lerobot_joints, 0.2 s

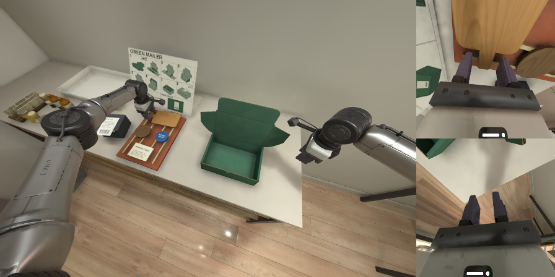R joints 95 47 -97 102 93 -86 -15, 532 -240 1022, 0 0 -100, 94 -35 0, 28. L joints 80 44 -101 43 98 -72 -87, 639 508 872, 0 0 -100, -100 -7 -1, 50. Torso joints 416. Base. Head 18 58. Camera 225 21 1471, 50 16 -85, 31 -95 0
{"right_j1.pos": 95.3, "right_j2.pos": 46.8, "right_j3.pos": -97.3, "right_j4.pos": 101.6, "right_j5.pos": 92.9, "right_j6.pos": -85.7, "right_j7.pos": -14.8, "right_grip.pos": 29, "left_j1.pos": 80.2, "left_j2.pos": 43.7, "left_j3.pos": -101.4, "left_j4.pos": 43.1, "left_j5.pos": 98.4, "left_j6.pos": -72.1, "left_j7.pos": -86.9, "left_grip.pos": 53, "t1.pos": 416.4, "forward.pos": 0.0, "left.pos": 0.0, "turn_left.pos": 0.0, "pan.pos": 18.0, "tilt.pos": 58.0}

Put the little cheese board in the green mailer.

{"right_j1.pos": 95.3, "right_j2.pos": 46.8, "right_j3.pos": -97.3, "right_j4.pos": 101.6, "right_j5.pos": 92.9, "right_j6.pos": -85.7, "right_j7.pos": -14.8, "right_grip.pos": 29, "left_j1.pos": 79.0, "left_j2.pos": 43.1, "left_j3.pos": -101.0, "left_j4.pos": 42.0, "left_j5.pos": 98.4, "left_j6.pos": -71.2, "left_j7.pos": -87.5, "left_grip.pos": 53, "t1.pos": 416.4, "forward.pos": 0.0, "left.pos": -0.1, "turn_left.pos": 0.0, "pan.pos": 18.1, "tilt.pos": 58.0}
